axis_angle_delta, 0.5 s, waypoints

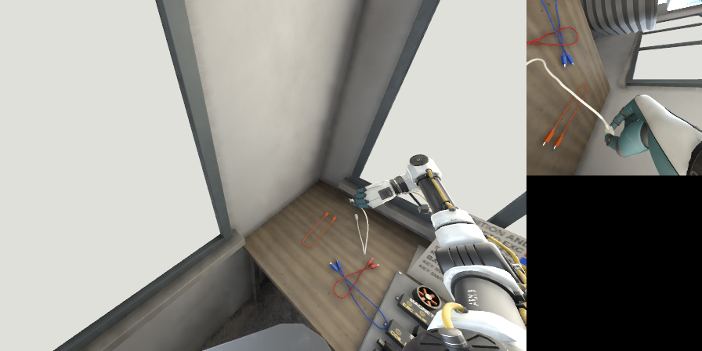R 463 -509 205, 63 25 -73, -36 93 0, 1, tips 16 35 124, 16 58 125, 7 45 64, -10 43 56, -22 41 51. Base. Camera 92 -29 737, 75 -19 -64, -25 -97 0

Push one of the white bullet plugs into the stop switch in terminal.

position: 0.7 -4.5 14.3; rotation: -0.06 0.43 -0.90 27.9; gripper: 0.0; thumb: 0.0 0.8 -0.2; index: 0.1 -0.7 -0.2; middle: 0.0 0.0 0.0; ring: 0.0 0.0 0.0; little: 0.0 0.0 0.0
base: 0.0 0.0 0.0
